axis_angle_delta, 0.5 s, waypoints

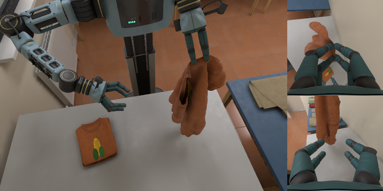R 438 -160 1167, 36 84 -41, 92 -38 2, 50, tips 19 -33 131, 19 33 131, -19 34 131, -19 -34 131. L 484 99 1372, 59 13 -80, 78 -36 51, 0, tips 19 4 132, 19 -11 132, -19 -7 132, -19 7 132. Base. Camera 810 -125 1753, -53 7 -84, 23 97 -6

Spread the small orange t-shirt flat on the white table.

right position: -0.6 1.5 -0.4; rotation: 0.96 -0.26 -0.05 5.8; gripper: 5.1; thumb: 0.0 0.0 0.0; index: 0.0 0.0 0.0; middle: 0.0 0.0 0.0; ring: 0.0 0.0 0.0
left position: 0.8 0.3 -0.3; rotation: 0.95 0.30 -0.04 17.0; thumb: 0.0 -2.9 -2.1; index: 0.0 4.1 -3.1; middle: 0.0 4.0 -3.2; ring: 0.0 -4.0 -3.2
base: 0.0 0.0 0.0
